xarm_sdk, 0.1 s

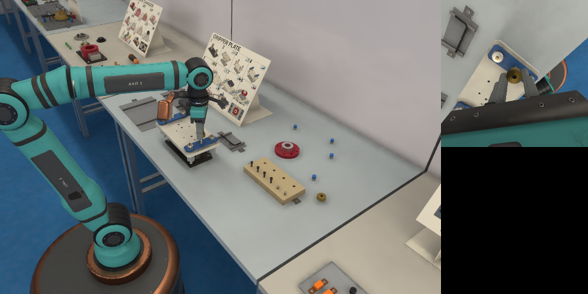R 424 -25 991, 0 0 -100, -43 -90 0, 29. Base. Camera 110 -1021 1700, 29 75 -59, 93 -37 -1
arm.set_servo_cartesian([424.1, -25.1, 990.8, 179.9, 0.0, -25.3])
arm.set_gripper_position(225)
base.move(0.0, 0.0, 0.0)

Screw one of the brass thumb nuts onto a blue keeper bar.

arm.set_servo_cartesian([422.9, -25.2, 986.7, 179.9, 0.0, -25.3])
arm.set_gripper_position(148)
base.move(0.0, -0.2, 0.0)
